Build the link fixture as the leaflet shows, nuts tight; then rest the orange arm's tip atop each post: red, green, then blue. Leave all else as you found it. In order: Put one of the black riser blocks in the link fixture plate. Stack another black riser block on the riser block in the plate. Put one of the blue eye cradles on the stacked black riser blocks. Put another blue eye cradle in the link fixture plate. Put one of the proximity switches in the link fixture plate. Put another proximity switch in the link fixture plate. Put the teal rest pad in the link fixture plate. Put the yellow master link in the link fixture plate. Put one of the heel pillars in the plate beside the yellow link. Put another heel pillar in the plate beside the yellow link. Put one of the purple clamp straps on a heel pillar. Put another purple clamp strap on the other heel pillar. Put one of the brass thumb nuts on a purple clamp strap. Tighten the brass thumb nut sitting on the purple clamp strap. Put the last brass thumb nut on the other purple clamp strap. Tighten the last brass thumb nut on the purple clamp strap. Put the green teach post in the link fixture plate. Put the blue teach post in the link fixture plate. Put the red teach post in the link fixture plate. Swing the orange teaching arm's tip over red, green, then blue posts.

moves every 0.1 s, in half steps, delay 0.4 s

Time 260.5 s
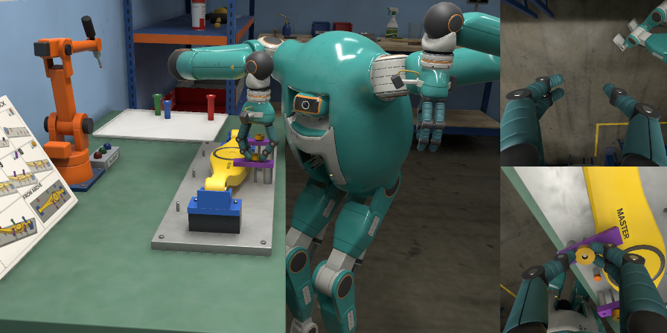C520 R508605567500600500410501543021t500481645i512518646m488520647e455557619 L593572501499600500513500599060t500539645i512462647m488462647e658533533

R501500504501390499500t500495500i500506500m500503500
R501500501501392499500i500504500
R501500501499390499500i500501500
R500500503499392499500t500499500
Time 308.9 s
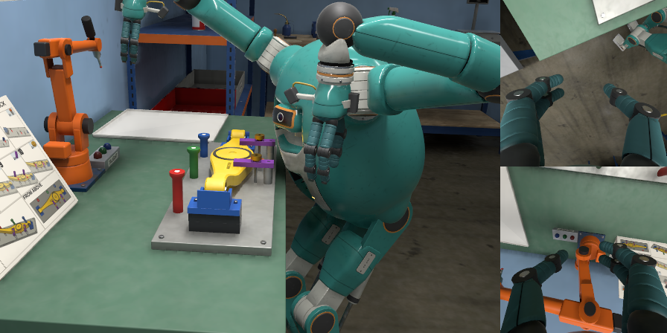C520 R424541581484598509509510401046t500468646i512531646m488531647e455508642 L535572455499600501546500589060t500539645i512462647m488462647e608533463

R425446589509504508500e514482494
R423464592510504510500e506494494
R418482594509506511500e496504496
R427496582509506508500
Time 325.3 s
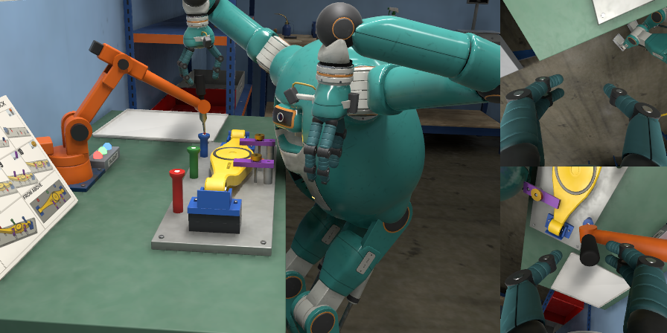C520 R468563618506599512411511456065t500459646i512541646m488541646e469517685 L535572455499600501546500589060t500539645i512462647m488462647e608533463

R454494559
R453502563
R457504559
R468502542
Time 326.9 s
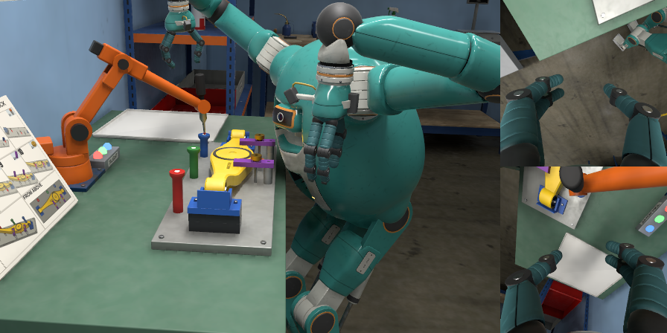C520 R452555637506599512411510456065t500459646i512541646m488541646e475523695 L535572455499600501546500589060t500539645i512462647m488462647e608533463

hold
hold
hold
hold
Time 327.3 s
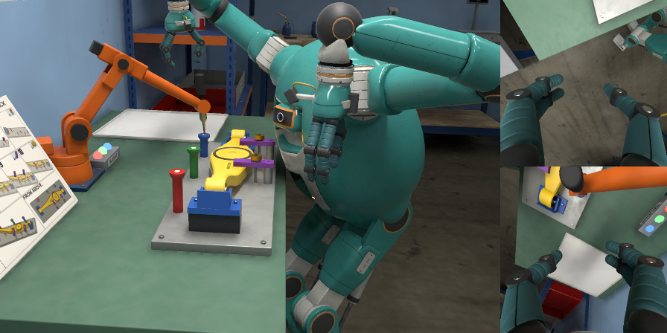C520 R452555637506599512411510456065t500459646i512541646m488541646e475523695 L535572455499600501546500589060t500539645i512462647m488462647e608533463

done
